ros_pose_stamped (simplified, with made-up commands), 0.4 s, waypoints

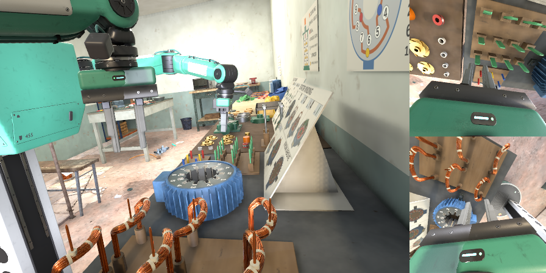R 526 -224 1035, -4 -2 -100, -85 -53 4, 32. L 596 339 925, -14 0 -99, -1 -100 1, 21. Base. Camera 749 -571 1122, -25 94 -23, 97 22 -13
right_pose: {position: {x: 0.5260, y: -0.2236, z: 1.0347}, orientation: {x: 0.875, y: -0.484, z: -0.013, w: 0.018}}
right_gripper: {position: 0.0316}
left_pose: {position: {x: 0.5955, y: 0.3393, z: 0.9250}, orientation: {x: 0.998, y: -0.004, z: -0.069, w: 0.003}}
left_gripper: {position: 0.0215}
base: {forward: 0.0000, left: 0.0000, turn_left: 0.000}

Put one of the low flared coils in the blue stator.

right_pose: {position: {x: 0.5281, y: -0.2303, z: 0.9567}, orientation: {x: 0.739, y: -0.673, z: -0.020, w: 0.021}}
left_pose: {position: {x: 0.5953, y: 0.3391, z: 0.9224}, orientation: {x: 0.998, y: -0.004, z: -0.069, w: 0.003}}
